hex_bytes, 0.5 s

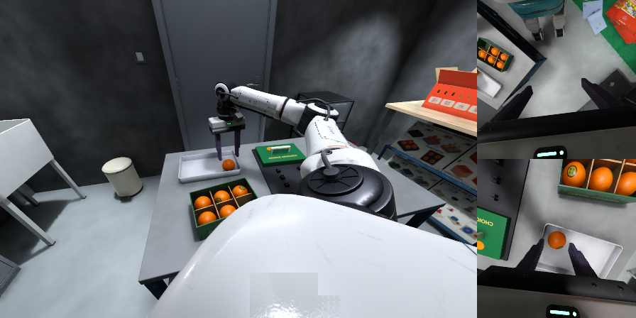R -42 388 573, 0 100 0, -93 0 -38, 64. L -352 36 30, 0 100 0, -43 0 -90, 128. Base. Head -64 35. Camera 476, 0 58 81, 100 0 0

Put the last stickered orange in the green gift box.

7F18179BD80A7E5800839800800800800800800000800800800800800
